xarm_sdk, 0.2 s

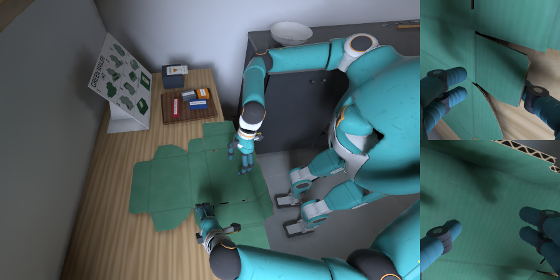R 518 -17 845, 16 18 -97, -37 92 11, 59, tips 0 -38 145, 12 38 146, -12 39 147. L 672 166 839, 17 -60 -78, -1 79 -61, 49, tips 0 34 146, 12 -31 147, -12 -32 147. Base. Camera 671 352 1508, -8 -60 -80, -99 14 0
right.set_servo_cartesian([518.4, -17.3, 844.9, 173.4, 12.6, -159.8])
right.set_gripper_position(400)
right.move_thumb(0.0, -38.3, 145.4)
right.move_index(11.5, 37.7, 146.4)
right.move_middle(-11.5, 38.7, 146.6)
left.set_servo_cartesian([672.2, 166.4, 838.7, -141.7, 7.5, -173.6])
left.set_gripper_position(328)
left.move_thumb(0.0, 34.2, 145.8)
left.move_index(11.5, -31.4, 146.7)
left.move_middle(-11.5, -31.8, 146.9)
base.move(0.0, 0.0, 0.0)

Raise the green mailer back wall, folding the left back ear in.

right.set_servo_cartesian([527.3, 5.0, 845.4, 171.8, 16.5, -145.7])
right.set_gripper_position(332)
right.move_thumb(0.0, -33.7, 145.4)
right.move_index(11.5, 32.8, 146.3)
right.move_middle(-11.5, 32.5, 146.2)
left.set_servo_cartesian([672.1, 166.4, 838.1, -141.7, 7.4, -173.6])
left.set_gripper_position(317)
left.move_thumb(0.0, 32.2, 145.2)
left.move_index(11.5, -31.5, 146.9)
left.move_middle(-11.5, -32.1, 147.0)
